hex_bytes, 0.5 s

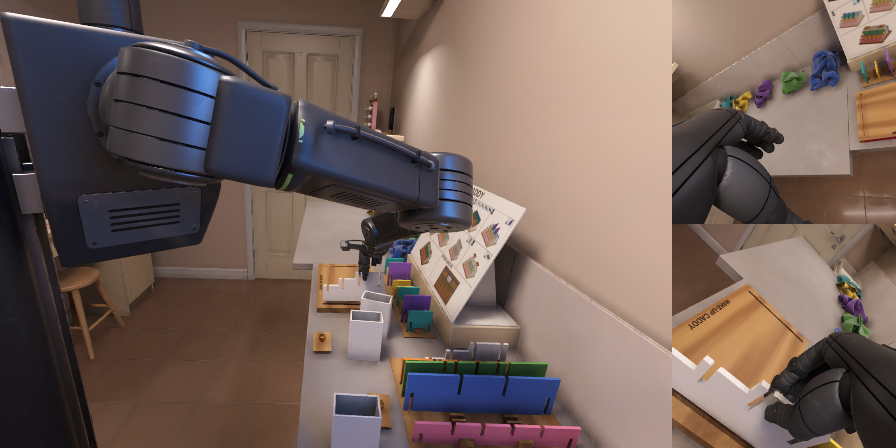R 95 390 789, 1 100 8, -3 -8 100, 0, tips 13 33 104, 20 45 105, 5 45 105, -9 36 47, -18 36 42. L -258 81 977, 0 100 0, -80 0 -61, 81, tips 13 10 103, 18 -89 104, 3 -89 105, -11 -90 102, -24 -88 86. Base. Camera 497, 1 30 95, 100 -4 0

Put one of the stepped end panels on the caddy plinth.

8037F589B803803814FFF800800800800800800800800800800800800800800800800800800800800800000800800800800800800800800800800800800800800800800800800
